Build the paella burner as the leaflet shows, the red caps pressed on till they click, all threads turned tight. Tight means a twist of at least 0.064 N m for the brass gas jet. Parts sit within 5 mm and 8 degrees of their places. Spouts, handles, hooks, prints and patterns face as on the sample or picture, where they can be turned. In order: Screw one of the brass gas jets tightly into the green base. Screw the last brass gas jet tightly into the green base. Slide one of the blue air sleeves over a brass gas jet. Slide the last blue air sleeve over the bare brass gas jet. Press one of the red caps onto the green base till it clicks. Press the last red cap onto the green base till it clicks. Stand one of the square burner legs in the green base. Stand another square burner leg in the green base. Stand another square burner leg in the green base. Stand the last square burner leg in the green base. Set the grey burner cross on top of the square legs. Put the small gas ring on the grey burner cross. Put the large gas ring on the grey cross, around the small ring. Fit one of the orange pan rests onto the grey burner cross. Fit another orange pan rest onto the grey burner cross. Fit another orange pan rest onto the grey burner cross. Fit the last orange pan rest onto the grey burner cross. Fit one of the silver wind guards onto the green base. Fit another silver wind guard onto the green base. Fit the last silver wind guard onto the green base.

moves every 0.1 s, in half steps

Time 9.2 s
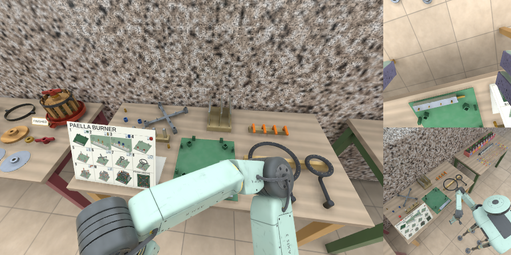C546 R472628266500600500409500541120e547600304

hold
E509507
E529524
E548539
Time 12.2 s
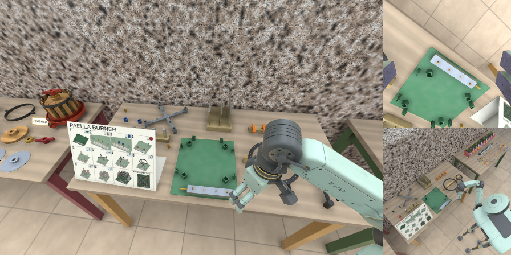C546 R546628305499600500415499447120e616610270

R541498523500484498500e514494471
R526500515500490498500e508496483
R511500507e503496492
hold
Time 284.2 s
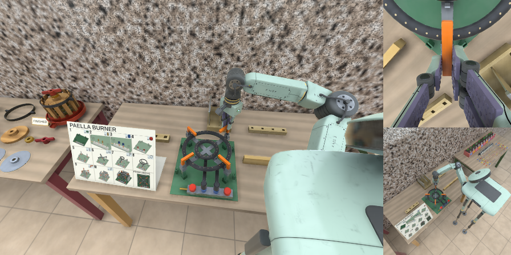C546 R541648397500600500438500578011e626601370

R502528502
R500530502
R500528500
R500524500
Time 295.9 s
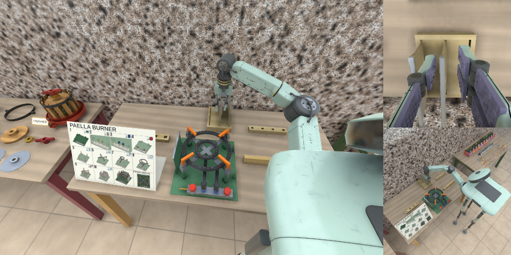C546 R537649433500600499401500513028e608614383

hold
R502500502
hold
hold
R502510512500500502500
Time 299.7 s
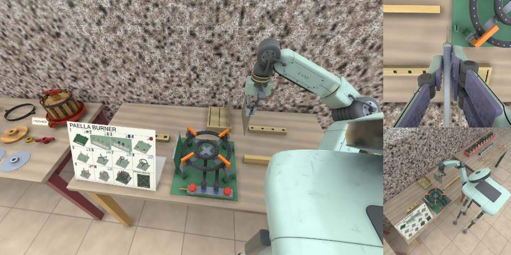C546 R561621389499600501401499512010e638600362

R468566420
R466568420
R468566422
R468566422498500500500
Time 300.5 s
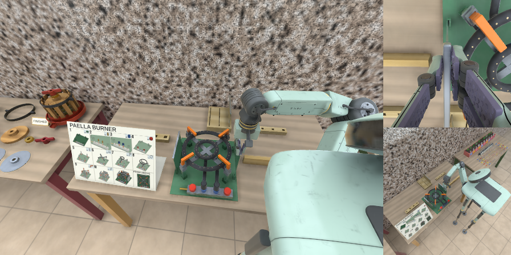C546 R549647359500600501401500512010e637602363

R495516493e500504502
hold
R500500500
hold
R500500498
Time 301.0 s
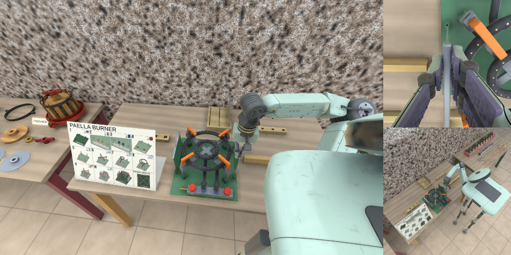C546 R548649358500600500401500512010e637603363

R499504496508498499500
R499508494512498498500
R499514494510500499500
R501518494506500497500
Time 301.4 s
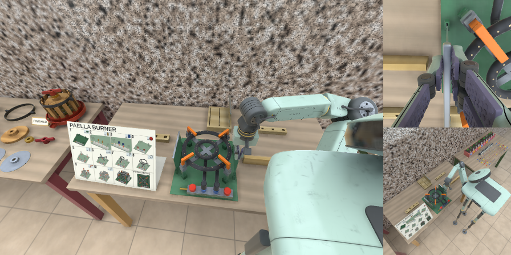C546 R548651357501600506401500511010e637601363

R501512492
R499506490
R499508494498500500500
R500514502496500501500
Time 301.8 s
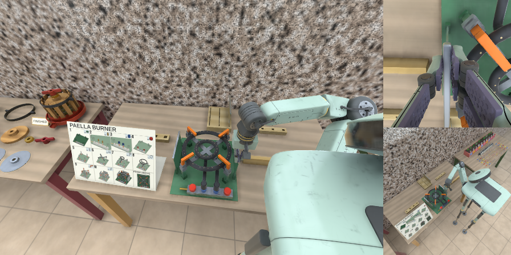C546 R548654355502600506401501511010e636601363

R501522508492500501500
R501526510492500501500
R501524508494500501500
R501520506496500501500
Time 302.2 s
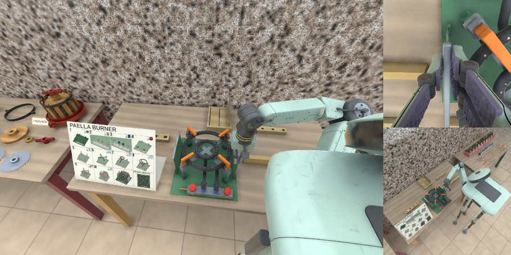C546 R548659357501600501401501511010e637605365

hold
hold
R500504500500500500510
R500504500500500500509
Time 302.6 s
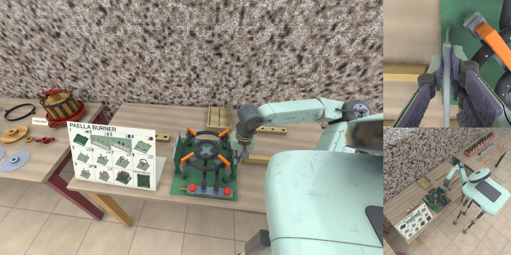C546 R548660358501600500401501511011e638606365

hold
hold
R500496500
R500478500
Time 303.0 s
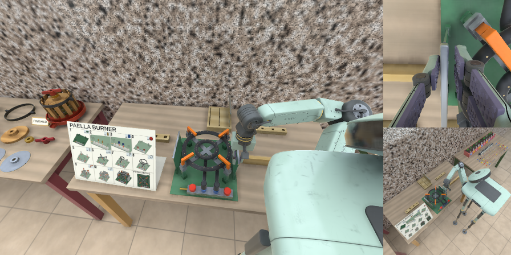C546 R548660358501600500401501511019e638606365

R501460504
R501452520
R502458542500502500509
R504466570
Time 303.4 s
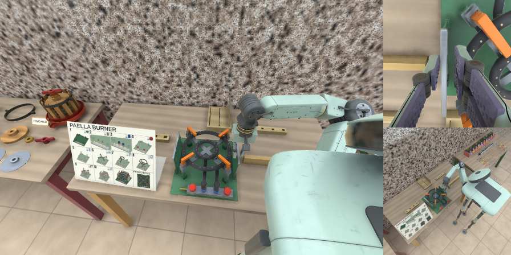C546 R549651362500600500401500511019e638604364

R505470592e497502505
R507474604e493502507
R508476608
R508482608
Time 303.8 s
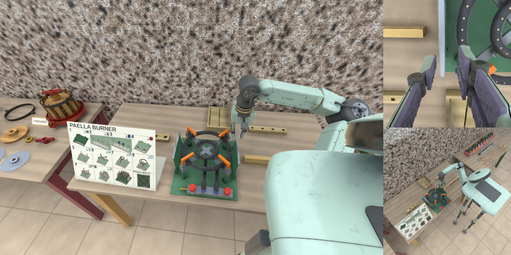C546 R550645383500600500401500512028e636605366

R507490606
R505500606
R506508610502502500500
R506514608
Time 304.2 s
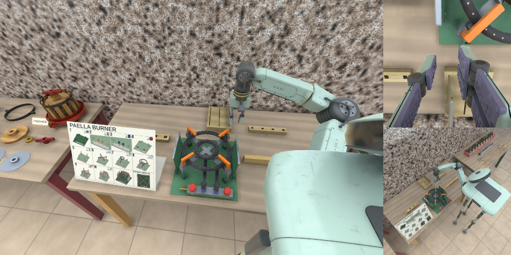C546 R551644403500600499401500512028e631608371

R507516606
R507518602
R505518592
R502514568
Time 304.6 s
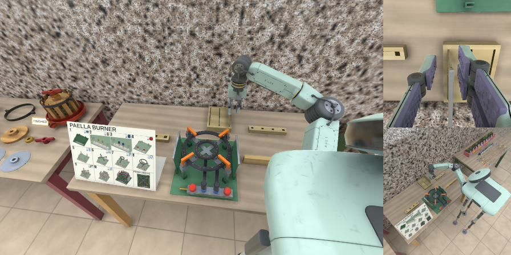C546 R553648427500600499401500513028e623611376

R500508542
R501504520
R499500506502500502500
R500500502
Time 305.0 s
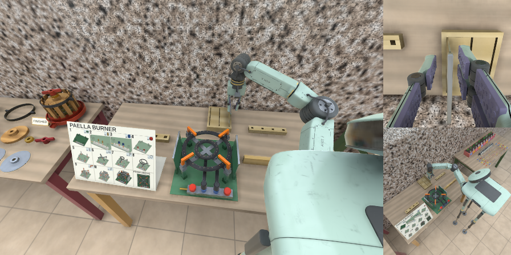C546 R553649432500600500401500513028e621612378

R500500500
R500502502
R498510512500500498500
R498522527499500496500
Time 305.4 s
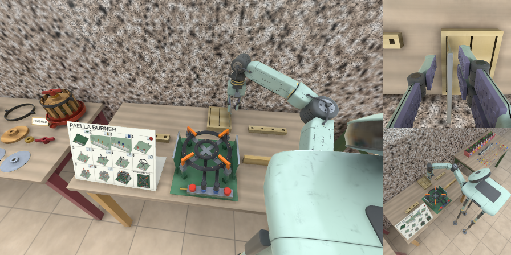C546 R553650433500600500401500513028e620612378

R497538535499500494500
R499548533499500494500
R501542520
R499526508502500500472
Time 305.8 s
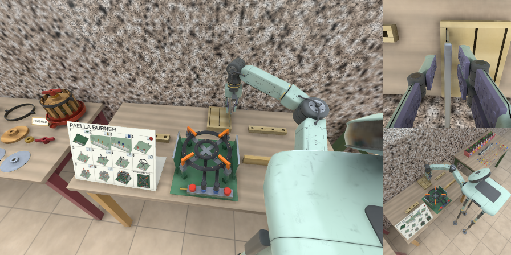C546 R553658440504600499401504513028e616616381

R500514502
R500508500
hold
R500502498
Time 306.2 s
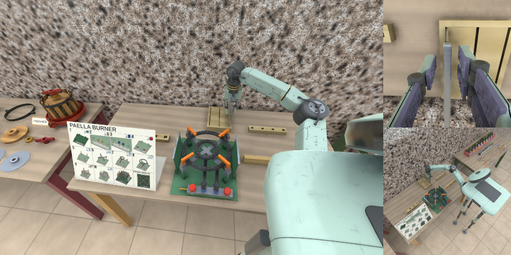C546 R553660440503600500401503513027e617617381

hold
hold
hold
hold
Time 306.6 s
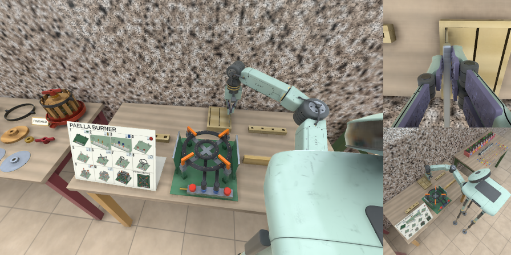C546 R553661440503600500401503513010e617617381

R500486500
R500468500
R500450500
R498440500502502500500
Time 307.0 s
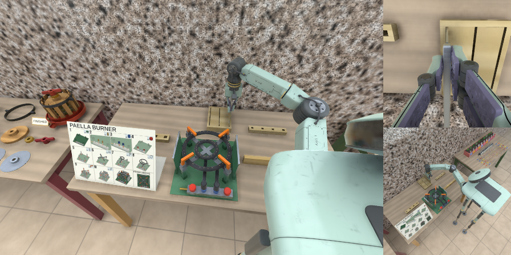C546 R553656440503600499401503513010e616614380

R491448495502512500500
R482464488502524500500
R471482484502534500500
R461494479502538500500
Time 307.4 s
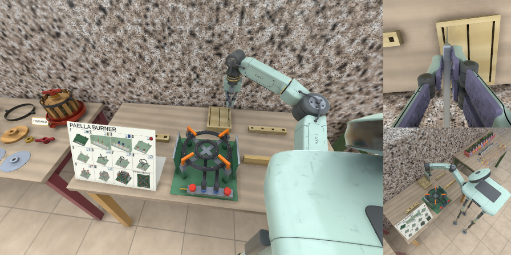C546 R549647438503600500404503528010e612610380

R456500476502538502500
R456498476502538502500
R456498476502538502500
R458500476500538502500
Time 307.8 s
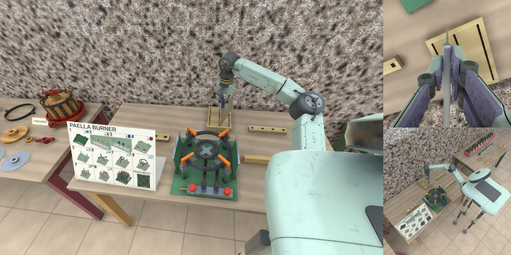C546 R540647433503600500416502554010e609608381

R458500476500538502500
R458498476502538502500
R458498474502538500500
R456498474502538500500
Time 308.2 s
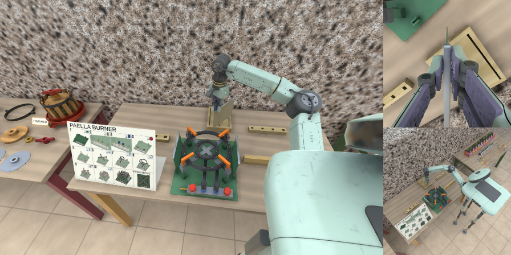C546 R531647427502600500435501576010e605606381

R456498476502538502500
R458500476502538502500
R456500474500538502500
R458498476500538500500
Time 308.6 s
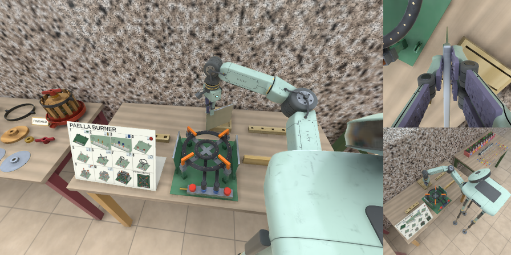C546 R523647423501600500455500589010e600604381

R456498476500538500500
R458498476502538500500
R456498476502538502500
R458498478500538502500
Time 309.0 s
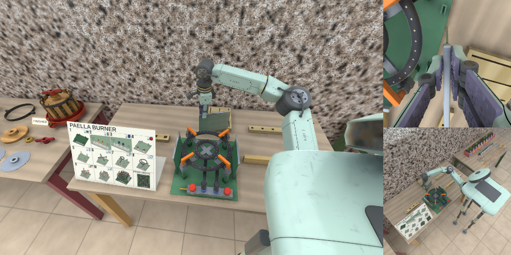C546 R512647417500600500486500599010e594602381

R460500477500536500500
R465500479500532500500
R476506485500522500500e485512506
R489512494500514500500e494522511
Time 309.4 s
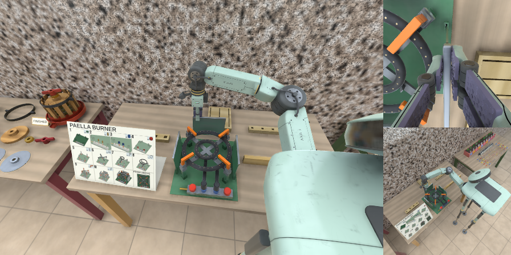C546 R506647413500600500507500600010e589602381

R498510498
R500502500
hold
hold
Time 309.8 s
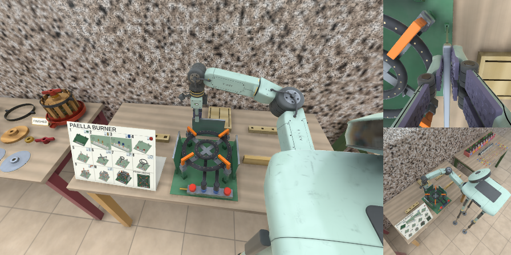C546 R505649413499600500511500599010e589604382

R496506501499500492500
R494512499498500486500
R494516499498500486500
R496516501
